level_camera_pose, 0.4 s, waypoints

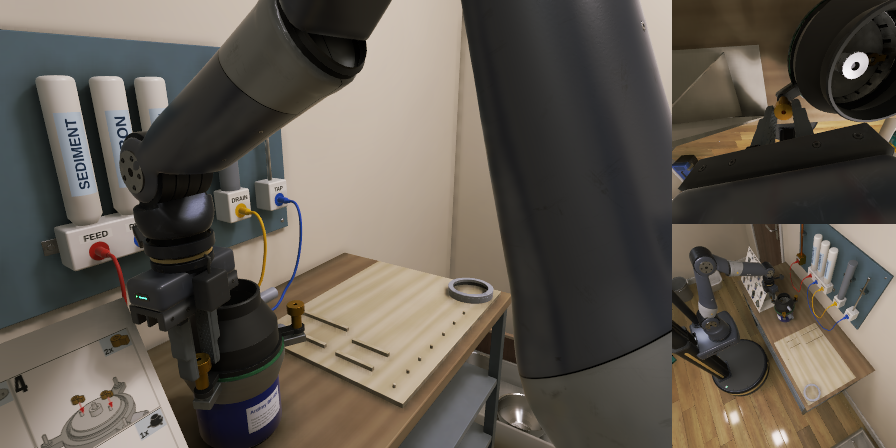R -167 282 407, 1 100 0, 43 0 91, 24. Base. Camera 457, -1 29 96, 100 4 0
R458570352501600500543500591024 B500500500

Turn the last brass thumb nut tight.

R458570352500600501490499599039
